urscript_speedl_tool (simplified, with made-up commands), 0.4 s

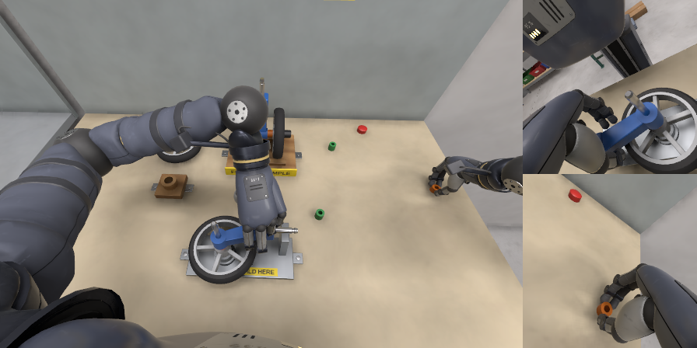R 466 508 340, 1 100 0, 20 0 98, 14, tips 16 33 124, 24 63 125, 6 61 125, -10 40 63, -21 39 57. L -19 416 181, -1 100 -1, -23 1 97, 36, tips 15 -21 124, 24 -72 126, 7 -73 126, -10 -42 64, -21 -39 59. Base. Camera 530, 0 80 60, 100 0 0

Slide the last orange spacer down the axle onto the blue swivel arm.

right: speedl(in_tool([0.088, -0.015, -0.109, 0.00, 0.00, -0.19]), a=5)
right: rq_move(254)
right: set_thumb([-0.001, 0.000, 0.003])
right: set_index([0.000, 0.000, 0.000])
right: set_middle([0.000, 0.000, 0.000])
right: set_ring([0.000, 0.002, -0.005])
right: set_little([-0.001, 0.005, -0.003])
left: speedl(in_tool([0.051, 0.094, -0.079, 0.00, 0.00, -0.25]), a=5)
left: rq_move(157)
left: set_thumb([0.000, 0.000, 0.000])
left: set_index([0.000, 0.000, 0.000])
left: set_middle([0.000, 0.000, 0.000])
left: set_ring([0.000, 0.002, 0.002])
left: set_little([0.000, 0.000, 0.000])
set_base([0.000, 0.000, 0.000])
